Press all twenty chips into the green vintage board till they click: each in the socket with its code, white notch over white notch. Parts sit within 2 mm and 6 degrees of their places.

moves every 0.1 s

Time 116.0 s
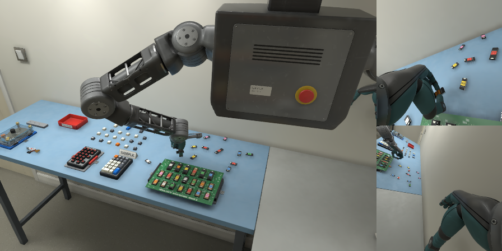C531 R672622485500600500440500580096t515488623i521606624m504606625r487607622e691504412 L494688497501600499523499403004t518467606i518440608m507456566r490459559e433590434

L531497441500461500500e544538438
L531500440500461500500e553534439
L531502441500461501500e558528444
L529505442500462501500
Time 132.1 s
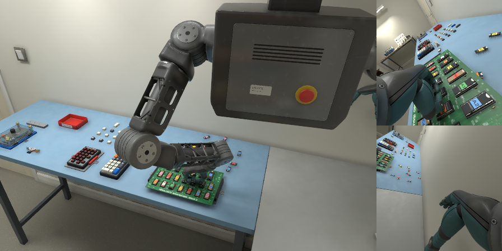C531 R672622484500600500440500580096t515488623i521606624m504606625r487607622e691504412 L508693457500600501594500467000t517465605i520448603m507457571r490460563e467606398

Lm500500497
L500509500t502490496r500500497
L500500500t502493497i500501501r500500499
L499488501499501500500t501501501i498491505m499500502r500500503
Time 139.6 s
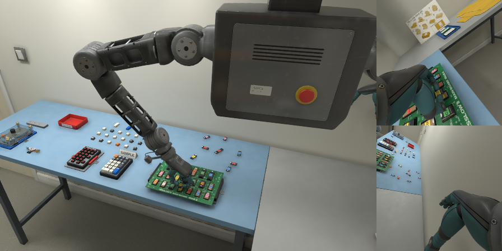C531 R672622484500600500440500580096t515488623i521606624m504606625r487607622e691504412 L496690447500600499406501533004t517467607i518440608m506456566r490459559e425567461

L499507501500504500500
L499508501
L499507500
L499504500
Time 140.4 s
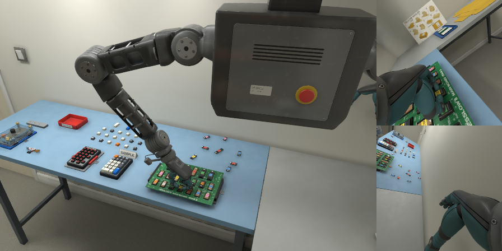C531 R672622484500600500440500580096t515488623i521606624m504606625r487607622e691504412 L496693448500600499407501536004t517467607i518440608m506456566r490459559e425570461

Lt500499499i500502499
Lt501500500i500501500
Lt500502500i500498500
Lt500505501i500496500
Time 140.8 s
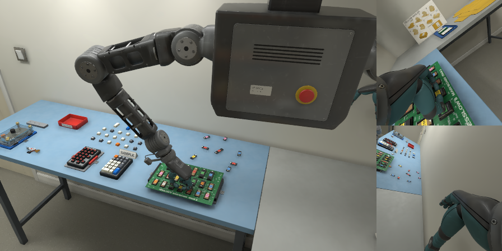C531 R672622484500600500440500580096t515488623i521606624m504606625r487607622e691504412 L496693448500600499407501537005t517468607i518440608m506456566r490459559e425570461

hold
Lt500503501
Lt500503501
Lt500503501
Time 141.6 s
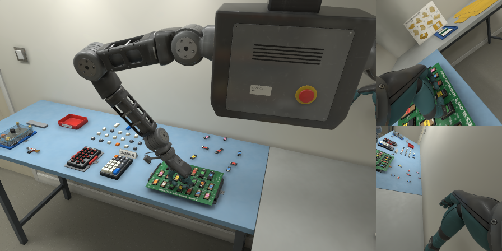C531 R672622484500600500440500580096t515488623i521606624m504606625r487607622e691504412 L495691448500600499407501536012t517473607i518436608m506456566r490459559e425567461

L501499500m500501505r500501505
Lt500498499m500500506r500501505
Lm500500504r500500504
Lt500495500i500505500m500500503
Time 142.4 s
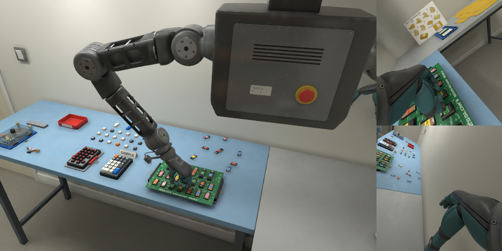C531 R672622484500600500440500580096t515488623i521606624m504606625r487607622e691504412 L495691448500600499407501537002t517466607i519442608m507457574r490460566e425567461

Lt500502500i500501500
Lt500498498i500503498m500500499
Lt500497500i500501500m499500500
Lt500496500
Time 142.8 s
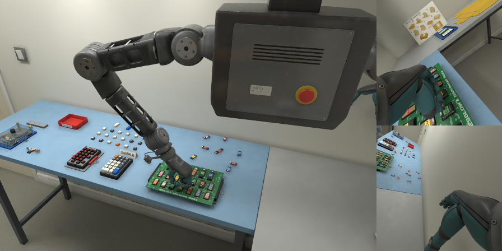C531 R672622484500600500440500580096t515488623i521606624m504606625r487607622e691504412 L495691448500600499407501537000t517464606i519444608m506457574r490460566e425567461

Lt500500501i500501500m500500501
Lt501496498i501505498m500500499r500500499
Lt500498500i500500499m500499500r500500501
Lt500497499i500502499r500500499
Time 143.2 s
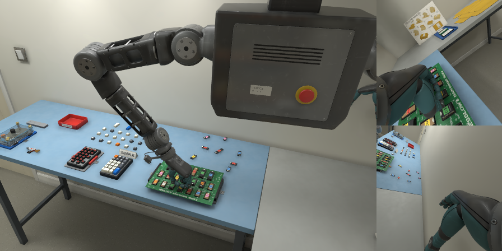C531 R672622484500600500440500580096t515488623i521606624m504606625r487607622e691504412 L495691448500600499407501536000t518461606i519446607m506457573r490460566e425567461

L500501500t500500501i500498501m500500501r500500501
hold
L500502500i500498501
L500505500
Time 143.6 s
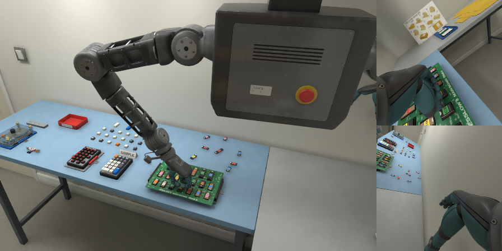C531 R672622484500600500440500580096t515488623i521606624m504606625r487607622e691504412 L495691448500600499407501537000t518461606i519445608m506457574r490460566e425568461

L500509500
L500510500
L500511500
L500511500t500500501i500501501
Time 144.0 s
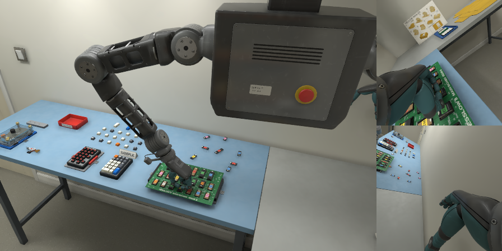C531 R672622485500600500440500580096t515488623i521606624m504606625r487607622e691504412 L495693448501600499407501536000t518462604i519445605m506457574r490460566e425570461

L500511500t500496499i500503500m500500498r500500498
Lt501492498i501507499m500500497r500500497
L499510500t501490497i501508498m500500497
Lm500500497r500500497
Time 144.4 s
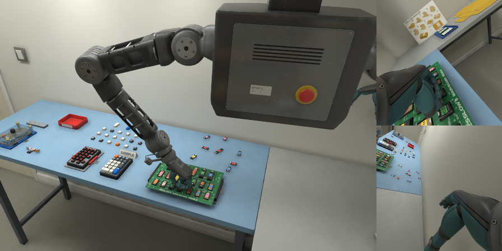C531 R672622485500600500440500580096t515488623i521606624m504606625r487607622e691504412 L496693447501600499407501536000t518458602i520447603m506457571r490460563e425570461

Lt501494499m500500497r500500497
L498503500t501496499i500505500m500500498r500500498
L498492500t500503503i499498503m500500501r500500501
L502484504t500511503i498490503m500501503r500500504
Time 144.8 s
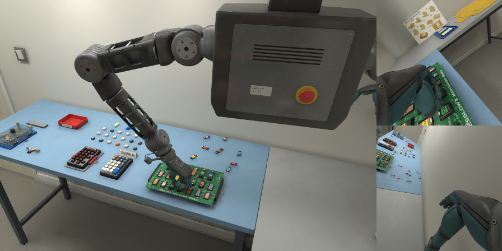C531 R672622484500600500440500580096t515488623i521606624m504606625r487607622e691504412 L495691447500600499407500536000t517460604i519446606m506457570r490460562e425569461

L511481512t500513504i498487503m500501504r500500505
L524487522t500511503m500500502
L537494533500499500500t500506501i499495501m500499502e507517509
L546499540t500502499
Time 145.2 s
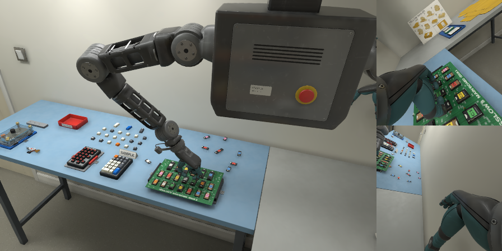C531 R672622484500600500440500580096t515488623i521606624m504606625r487607622e691504412 L509687461500600499407500536012t517472607i517434608m506457573r490460566e427573465

L548500544500499500500
L547500543500499500500m500500501
L546500543
L547500543501498500500
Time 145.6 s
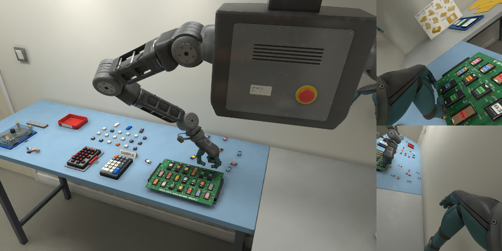C531 R672622484500600500440500580096t515488623i521606624m504606625r487607622e691504412 L527687477500600499406500535012t518472606i517434608m506457574r490460566e433584469

L547500542
L546500542
L546500543500499499500
L547501543
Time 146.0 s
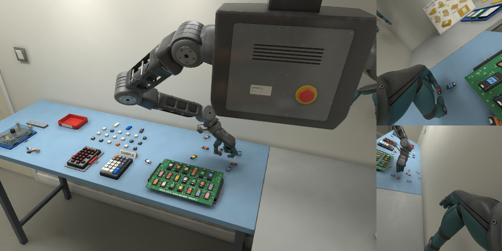C531 R672622484500600500440500580096t515488623i521606624m504606625r487607622e691504412 L546687495501600499406501533012t518472606i517434608m506457574r490460566e447598477

L547504542500498500500
L543505538e542518523
L535506531e536513520
L524506523
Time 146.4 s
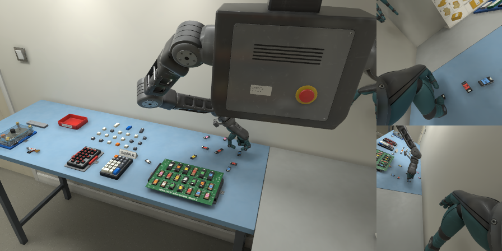C531 R672622485500600500440500580096t515488623i521606624m504606625r487607622e691504412 L563689510500600499405500532012t518472606i517434608m506457574r490460566e464606487

L514505513
L507503507
hold
hold
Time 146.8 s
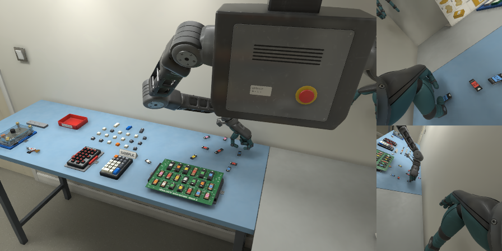C531 R672622484500600500440500580096t515488623i521606624m504606625r487607622e691504412 L566690513500600499405500532012t518472606i517434608m506457574r490460566e469608489

hold
hold
hold
L500510500
L499520499
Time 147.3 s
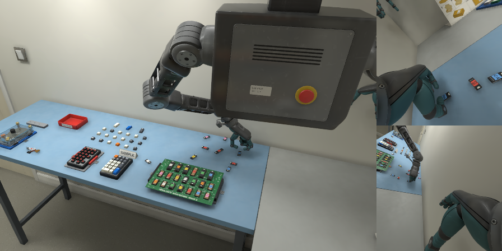C531 R672622485500600500440500580096t515488623i521606624m504606625r487607622e691504412 L566693513500600500405500532012t518472606i517434608m506457574r490460566e469608488

L500522498
L500517499500499500500
L500511501
L500506501
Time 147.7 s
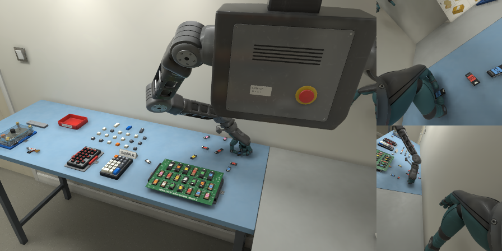C531 R672622484500600500440500580096t515488623i521606624m504606625r487607622e691504412 L566699513500600499405501531012t518472606i517434608m506457574r490460566e472611487

L499503500
hold
hold
Lt500495500i501505500
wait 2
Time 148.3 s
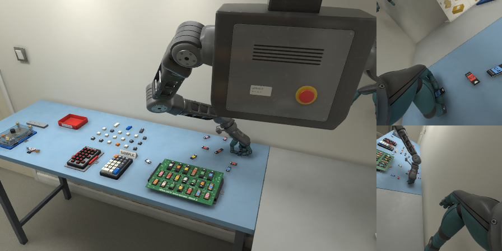C531 R672622484500600500440500580096t515488623i521606624m504606625r487607622e691504412 L566699513501600499405501531007t518469606i518437608m506457574r490460566e472611487

Li500505500
Lt500499500
Lt500502500i499500500
Lt500500499i500501499m500500499r500500499
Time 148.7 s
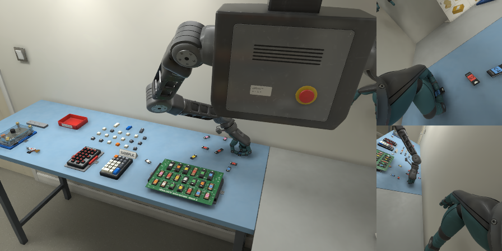C531 R672622484500600500440500580096t515488623i521606624m504606625r487607622e691504412 L566699512500600499405501531006t517468606i518439608m506457574r490460566e472611487

Lm500500497r500500497
L500497500t500498499i500504499
L500490500m500500497r500500497
L498481496t500498499m500500497r500500497
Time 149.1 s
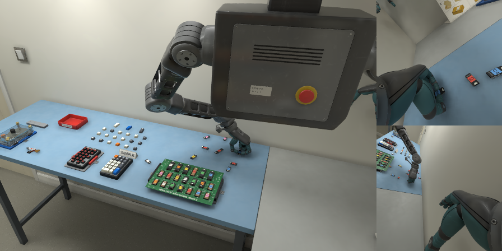C531 R672622484500600500440500580096t515488623i521606624m504606625r487607622e691504412 L565695512500600500405500531004t517468606i518440608m506457570r490459562e470610487

L493474489t500497499i500503499m500500497
L485475476500501500500m500500497r500500497
L476480463r500499498
L471488454m500499498
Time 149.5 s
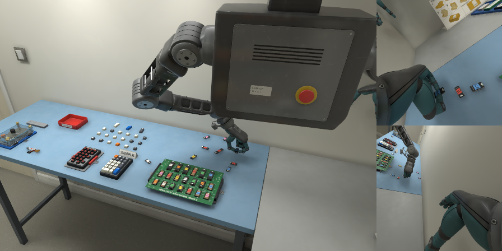C531 R672622484500600500440500580096t515488623i521606624m504606625r487607622e691504411 L558687501500600500405500532004t517467606i518440608m506457567r490459560e460606484

L470495452
L470499453
L470500453499501500500
L470501453
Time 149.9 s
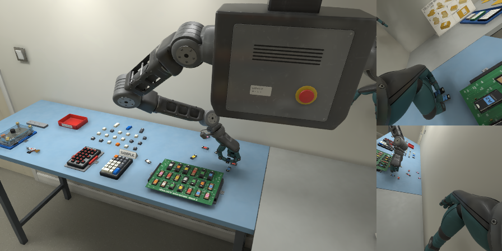C531 R672622484500600500440500580096t515488623i521606624m504606625r487607622e691504411 L545686480500600500405501532004t517467606i518440608m506456566r490459559e446599475

L470501453500501500500
L470502453
L470503453500501500500
L472505457
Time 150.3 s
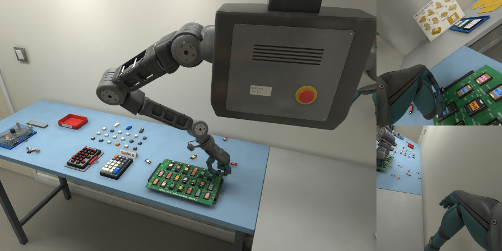C531 R672622484500600500440500580096t515488623i521606624m504606625r487607622e691504411 L533687461500600500406500533004t517467606i518440608m506456566r490459559e436591466

L477506464
L484505475
L491504485
L496502493
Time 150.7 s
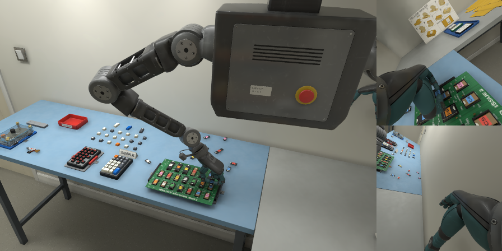C531 R672622484500600500440500580096t515488623i521606624m504606625r487607622e691504411 L527689451500600500406500533004t517467606i518440608m506456566r490459559e433587461

hold
L500500500
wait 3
L499504501500501500500
L498508501
